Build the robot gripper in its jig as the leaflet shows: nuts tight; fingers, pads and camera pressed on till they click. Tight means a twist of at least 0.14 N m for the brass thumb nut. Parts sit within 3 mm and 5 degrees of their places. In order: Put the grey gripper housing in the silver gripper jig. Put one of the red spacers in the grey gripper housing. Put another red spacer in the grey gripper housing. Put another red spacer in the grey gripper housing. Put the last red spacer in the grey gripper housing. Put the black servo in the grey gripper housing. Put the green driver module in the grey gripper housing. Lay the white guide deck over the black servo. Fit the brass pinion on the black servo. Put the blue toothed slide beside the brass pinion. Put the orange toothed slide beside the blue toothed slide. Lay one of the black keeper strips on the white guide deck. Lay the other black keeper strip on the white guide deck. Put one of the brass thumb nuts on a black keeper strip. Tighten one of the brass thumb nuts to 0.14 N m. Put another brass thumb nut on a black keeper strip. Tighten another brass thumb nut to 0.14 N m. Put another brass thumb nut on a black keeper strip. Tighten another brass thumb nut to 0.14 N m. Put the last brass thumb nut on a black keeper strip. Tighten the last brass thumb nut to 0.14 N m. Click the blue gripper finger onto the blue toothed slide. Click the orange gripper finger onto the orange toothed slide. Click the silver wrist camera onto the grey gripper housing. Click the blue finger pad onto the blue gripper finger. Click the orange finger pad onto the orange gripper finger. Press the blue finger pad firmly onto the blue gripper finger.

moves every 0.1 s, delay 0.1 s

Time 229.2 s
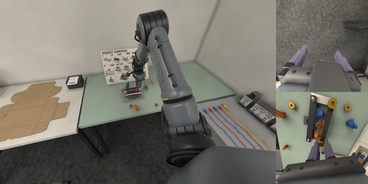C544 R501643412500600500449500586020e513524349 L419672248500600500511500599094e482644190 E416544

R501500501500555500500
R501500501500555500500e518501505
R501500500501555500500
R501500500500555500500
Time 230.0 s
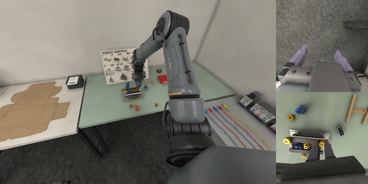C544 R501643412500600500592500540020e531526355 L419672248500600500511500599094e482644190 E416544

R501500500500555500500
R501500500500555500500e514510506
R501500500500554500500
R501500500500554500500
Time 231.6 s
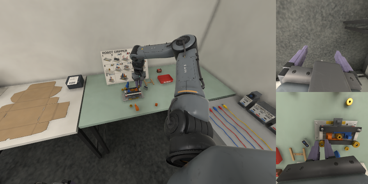C544 R501643412500600500414500449020e551546364 L419672248500600500511500599094e482644190 E416544

hold
hold
R500500500500512500500
R500499500500525500500
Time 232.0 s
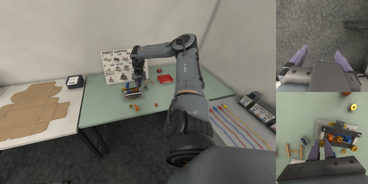C544 R501643412500600500416500447020e551546363 L419672248500600500511500599094e482644190 E416544

R500499500500530500500
R500499501500531500500
R500500501500531500500
R500500501500528500500
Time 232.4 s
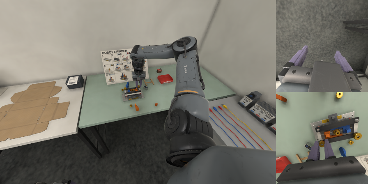C544 R501643412500600500401500489020e553549364 L419672248500600500511500599094e482644190 E416544

R500500500500517500500
hold
hold
R500500500500501500518
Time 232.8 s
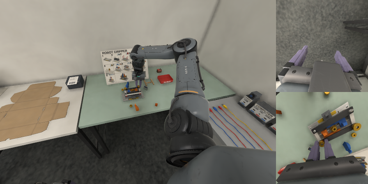C544 R501643412500600500400500509020e553550365 L419672248500600500511500599094e482644190 E416544

hold
hold
hold
hold
hold
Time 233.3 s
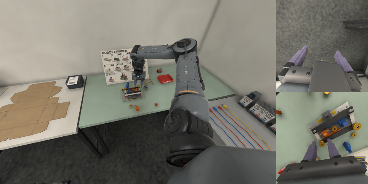C544 R501643412500600500401500510038e553550365 L419672248500600500511500599094e482644190 E416544

R500498500500499500500
R498489500500496500500
R495480501500489500500
R489481503500474500500
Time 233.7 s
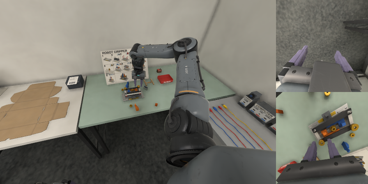C544 R500639412500600500400500505038e553550364 L419672248500600500511500599094e481644190 E416544

R483487504500460500500e482493501
R480494505500453500500e478495502
R480498505500452500500e477496502
R480500504500452500500e477495501
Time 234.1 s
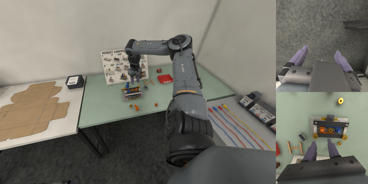C544 R493634414500600500416500446038e547547365 L419671248500600500511500599094e481644190 E416544

R480500504500452500500e476493499
R480500505501452500500
R480500505501452500500
R479501505500452500500
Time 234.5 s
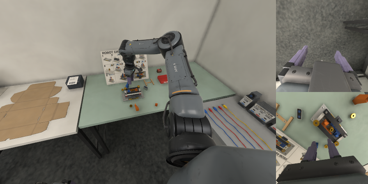C544 R484635416500600500475500403038e536544364 L419672248500600500511500599094e481644190 E416544

R479501505500451500500
R480502505500451500500
R480505505500452500500
R480513504500452500500
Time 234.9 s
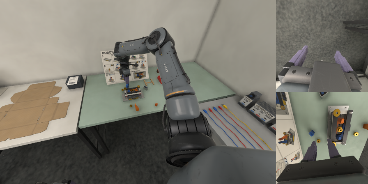C544 R475636418500600500548500412038e523540362 L419672248500600500511500599094e481644190 E416544

R480520505500453501500
R483527504500459501500
R487530503501468501500
R492526502501481501500
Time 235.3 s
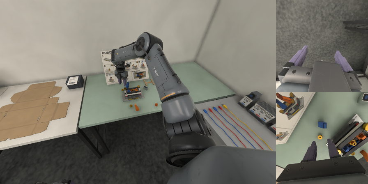C544 R467646420500600499592500461038e511543360 L419672248500600500511500599094e482644190 E416544

R497519501500492500500
R500510501
R500503501
hold
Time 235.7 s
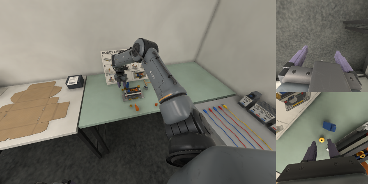C544 R465653420500600500596500473038e507548361 L419672248500600500511500599094e481644190 E416544

hold
hold
R500508500501501500500
R500516501
R500518500500501500500
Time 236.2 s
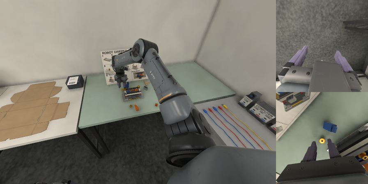C544 R465655421500600500596500472038e507549361 L419672248500600500511500599094e482644190 E416544

R500515500
R500508501
hold
hold
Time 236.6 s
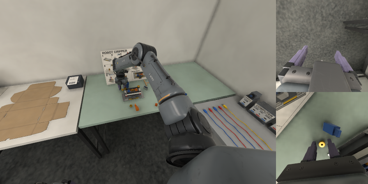C544 R465660421500600500596500472038e506553362 L419672248500600500511500599094e481644190 E416544

hold
hold
R500500500500500500463
hold
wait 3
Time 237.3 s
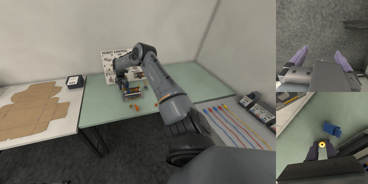C544 R465660421500600500596500472021e506553362 L419672248500600500511500599094e482644190 E416544

hold
R500494499500496500500
R501482497500489500500
R502471494500477500500
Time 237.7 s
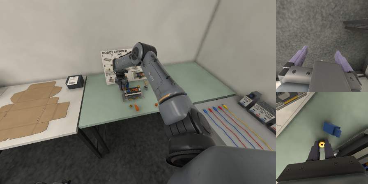C544 R465659421500600500597500474020e506552362 L419672248500600500511500599094e482644190 E416544

R504465490500462500500e503463487
R505465488500453500500
R506466487499451499500
R506472487499450499500
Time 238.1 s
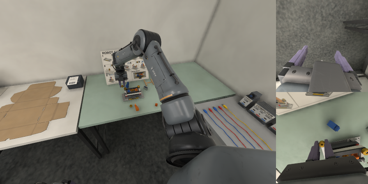C544 R467645417499600501596500527020e508537356 L419672248500600500511500599094e482644190 E416544

R505479488500450500500
R506486488500450500500
R506493487499450500500
R505497487499449500500e501490492
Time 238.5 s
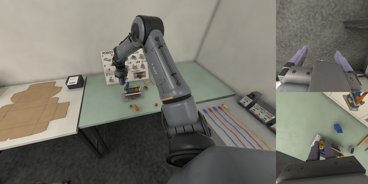C544 R469635411500600501550500587020e507526349 L419672248500600500511500599094e482644190 E416544

R505498487500449500500e510492498
R505499487500450500500e514493501
R506500488500450499500e515495502
R506500488500449499500e516496503
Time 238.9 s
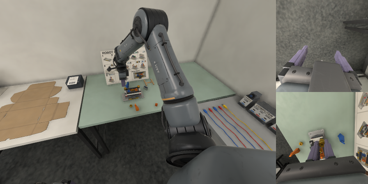C544 R472634405499600500474500596020e510522347 L419671248500600500511500599094e481644190 E416544

R505499487500449500500e517497503
R505500487500450500500e511495499
R506502487500449500500e499492493
R505503488500451499500e491491489
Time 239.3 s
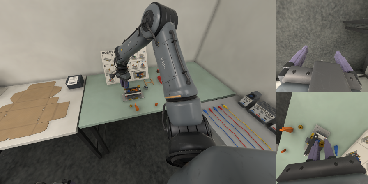C544 R474634400500600500413500550020e516520347 L419672248500600500511500599094e482644190 E416544

R504505489500456499500e488493489
R504507491499465500500
R503509494499476500500
R502508497500487500500
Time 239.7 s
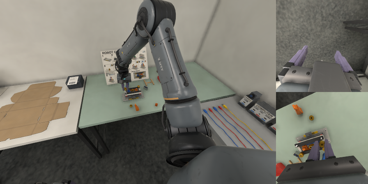C544 R476636395500600500401500485020e512517343 L419672248500600500511500599094e482644190 E416544

R501503499500495500500
R500500500
hold
hold
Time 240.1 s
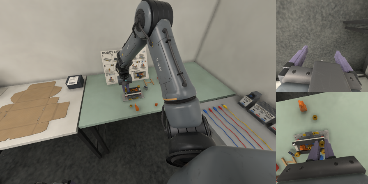C544 R477638394500600500404500473020e511517343 L419672248500600500511500599094e482644190 E416544

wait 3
R500501500
R500503500
R500504500
R500505500
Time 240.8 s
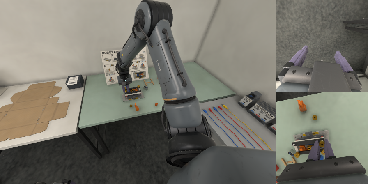C544 R477639394500600500404500473020e511517343 L419672248500600500511500599094e482644190 E416544

R500505500
R500505501
R500505500
R500505500
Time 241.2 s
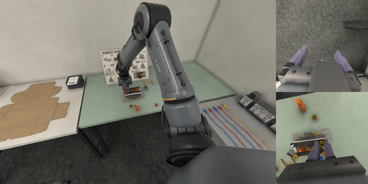C544 R477641394500600500404500473020e510519344 L419672248500600500511500599094e482644190 E416544

R500504500501512500500
R499502500501535500500
R499501500500551500500
R499501500500556500500
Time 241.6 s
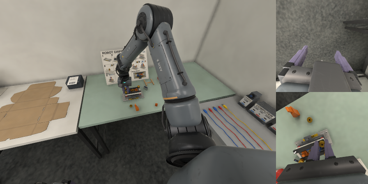C544 R476642394501600500400501508020e512520346 L419672248500600500511500599094e482644190 E416544

R499501500500556500500
R499501500500556501500
R499501500500556501500
R499501500500555500500
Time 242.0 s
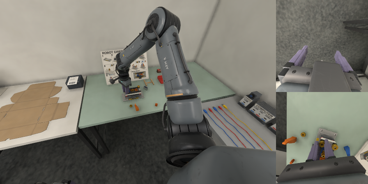C544 R476642394500600500442500581020e520523351 L419672248500600500511500599094e482644190 E416544

R499501501500555500500
R499501501500556500500
R500501501501556500500
R500501501501556501500
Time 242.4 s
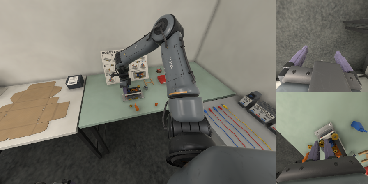C544 R476642394501600499524500597020e527529356 L419672248500600500511500599094e481644190 E416544

R500501501500556501500
R500501501500555500500
R500501501500555500500
R500501501500556500500
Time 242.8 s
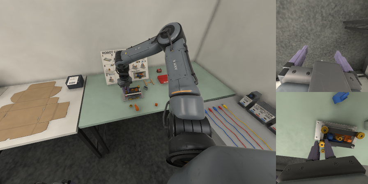C544 R476643394500600500589500545020e534536361 L419672248500600500511500599094e482644190 E416544

R500501500500556500500
R501501500500555500500e508514506
R501501500500555500500
R501501500500556500500
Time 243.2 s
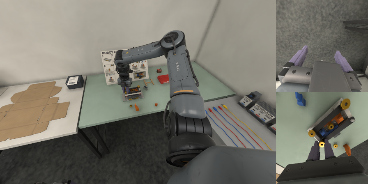C544 R476643394500600500593500462020e538543364 L419672248500600500511500599094e482644190 E416544

R501501500500556500500
R501501500500555500500e501507502
R500501500500555499500e499501500
R500501500500556499500e498500500
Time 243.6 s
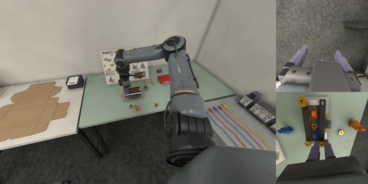C544 R477643394500600500532500405020e541548366 L419672248500600500511500599094e482644190 E416544

R500501499500556500500e501503501
R500501499500555500500e501500500
R500501499500555500500e500500500
R500501499500556500500e499500500
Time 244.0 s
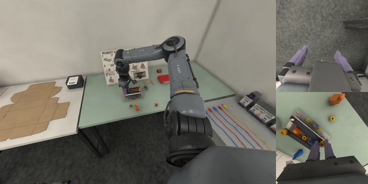C544 R477643394500600500449500414020e540549366 L419672248500600500511500599094e482644190 E416544

R500501499500556500500
R500501499500555500500e503510503
R500501499500542500500
R500501500500520500500
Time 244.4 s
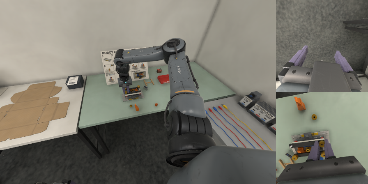C544 R477643394500600500402500480020e541551366 L419672248500600500511500599094e482644190 E416544

hold
hold
hold
R500501500500500500510
R500501500500500500507
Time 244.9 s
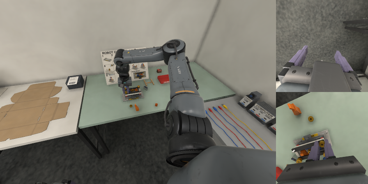C544 R477643394500600500400500490020e541552367 L419672248500600500511500599094e482644190 E416544

hold
hold
hold
hold
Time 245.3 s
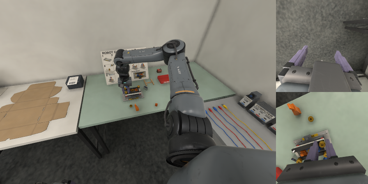C544 R477643394500600500400500491027e541552367 L419672248500600500511500599094e482644190 E416544

R500499500500487500500
R500498500500464500500
R500498500500449500500
R501499500500445500500e495484495
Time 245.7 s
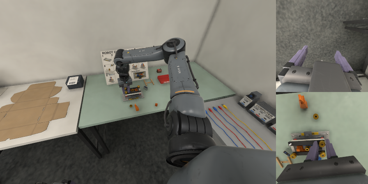C544 R477643394500600500410500455027e541551366 L419672248500600500511500599094e482644190 E416544

R501499500500444500500
R500499500500444500500
R500500501500445500500e492484494
R500500501500445500500
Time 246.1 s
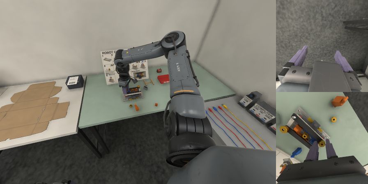C544 R477642394500600500476500403027e539544364 L419672248500600500511500599094e481644190 E416544

R500500501500445500500
R500500500500444500500e489483492
R500500500500444500500
R500500501500445500500
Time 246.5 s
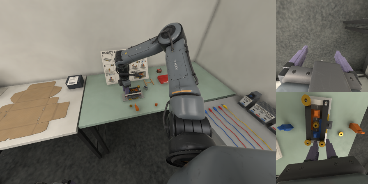C544 R477642394500600500558500418027e534536361 L419672248500600500511500599094e481644190 E416544

R499500500500445500500e487484490
R499500500500444500500
R500500501500445500500
R500499500499445500500
